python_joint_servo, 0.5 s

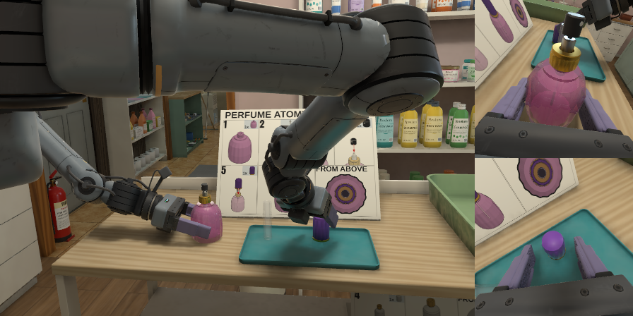R joints 86 33 -118 95 -23 -40 -55, 644 -127 64, 74 13 -66, 18 -98 0, 62. L joints 65 49 -119 101 27 -1 -116, 510 86 35, 57 -76 -31, -80 -60 0, 75. Torso joints 756. Base. Camera -92 -607 420, 69 68 -24, 69 -72 -4
right.servo_j([1.509, 0.573, -2.057, 1.655, -0.393, -0.699, -0.956])
right.gripper.move(0.062)
left.servo_j([1.127, 0.862, -2.077, 1.770, 0.467, -0.024, -2.018])
left.gripper.move(0.075)
torso.move(0.756)
base.move(0.000, 0.000, 0.000)

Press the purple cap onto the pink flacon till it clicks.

right.servo_j([1.467, 0.515, -2.068, 1.535, -0.337, -0.657, -0.992])
left.gripper.move(0.065)
